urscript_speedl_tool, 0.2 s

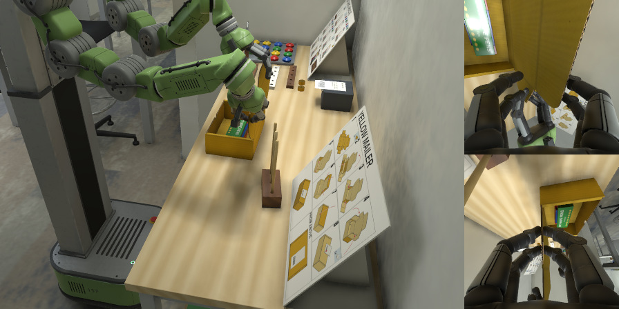R 66 552 981, 21 77 60, -94 -2 35, 0, tips 19 -5 146, 18 7 146, -18 7 146, -18 -5 145. L 77 481 1054, 52 82 -24, 83 -55 -12, 59, tips 19 38 147, 18 -37 147, -18 -37 147, -18 37 147. Base. Camera 1583, 1 58 82, 100 -2 0

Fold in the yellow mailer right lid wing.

speedl(in_tool([0.000, 0.000, 0.000, 0.00, 0.00, 0.00]), a=5) # right
rq_move(255) # right
set_thumb([0.000, 0.000, 0.000]) # right
set_index([0.000, 0.000, 0.000]) # right
set_middle([0.000, 0.000, 0.000]) # right
set_ring([0.000, 0.000, 0.000]) # right
speedl(in_tool([-0.001, -0.020, -0.008, 0.00, 0.00, 0.00]), a=5) # left
rq_move(135) # left
set_thumb([0.000, 0.000, 0.000]) # left
set_index([0.000, 0.000, 0.000]) # left
set_middle([0.000, 0.000, 0.000]) # left
set_ring([0.000, 0.000, 0.000]) # left
set_base([0.000, 0.000, 0.00])
